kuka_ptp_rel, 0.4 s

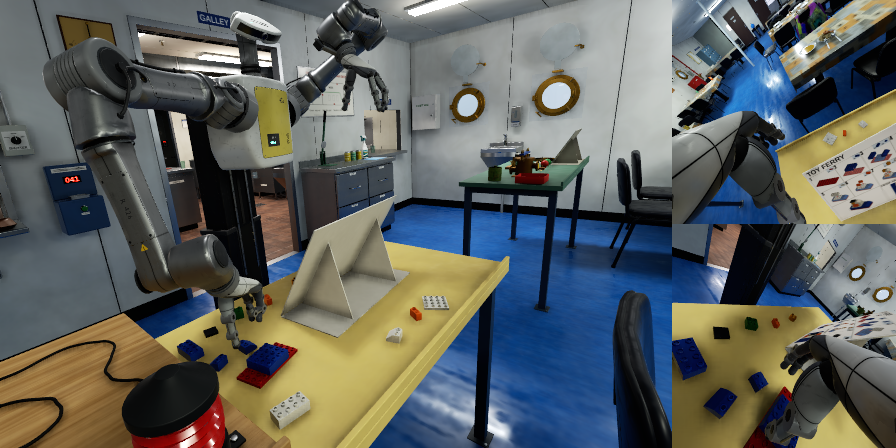R joints 32 95 -105 94 -13 41 22, 265 -521 81, 2 2 -100, -7 100 1, 79, tips 11 3 134, 26 99 135, 7 98 135, -11 43 71. L joints 121 44 -81 114 -87 78 -94, 432 -42 542, -9 5 -99, -97 21 10, 104, tips 9 10 133, 25 -112 135, 6 -113 135, -11 -113 131. Torso joints 821. Base. Camera 683 -1054 477, -32 91 -27, 95 31 -8

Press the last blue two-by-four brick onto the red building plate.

R: PTP_REL {A1 2.28, A2 0.50, A3 -2.46, A4 0.80, A5 -17.07, A6 4.38, A7 -4.07}
